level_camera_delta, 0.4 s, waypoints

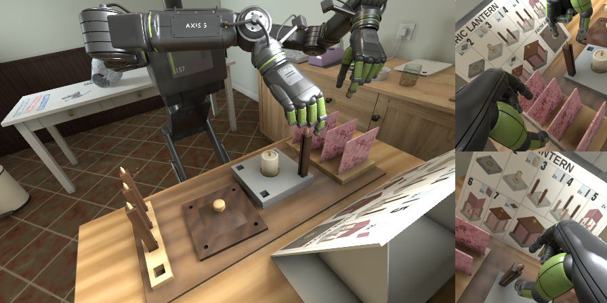R 141 255 421, 19 98 9, 48 -1 -88, 30, tips 15 16 124, 15 78 126, 7 44 74, -10 40 64, -22 40 58. L 280 242 562, -24 97 0, 4 1 100, 35, tips 15 -12 125, 15 -81 125, 6 -43 74, -10 -40 66, -21 -39 59. Base. Camera 1277, -7 59 81, 99 12 0

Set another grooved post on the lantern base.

R370481439496501508501t500500500i500500500m500500501r500500502l501499502 L500500500500500500501t500500500i500500500m500500499r500500500l500500499 B500500500
